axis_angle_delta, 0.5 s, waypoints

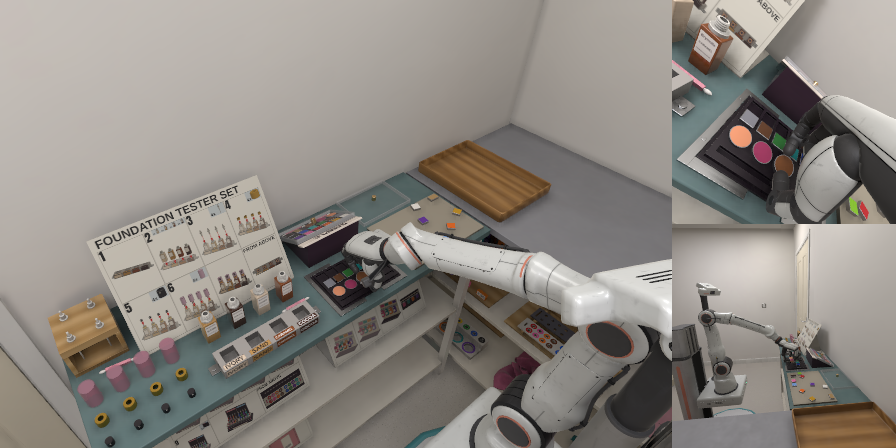R 565 24 16, 10 -10 -99, 100 -1 10, 14, tips 24 42 155, 25 91 156, 9 64 88, -14 60 80, -31 60 72. Base. Camera -45 585 930, 60 -46 -66, -61 -79 0

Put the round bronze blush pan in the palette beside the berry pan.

position: 0.0 0.0 -0.4; rotation: 0.76 0.65 -0.02 4.0; gripper: 0.0; thumb: 0.1 0.7 -0.3; index: 0.1 -0.7 -0.3; middle: 0.0 -0.1 0.0; ring: 0.0 0.0 0.0; little: 0.1 0.0 0.0
base: 0.0 0.0 0.0
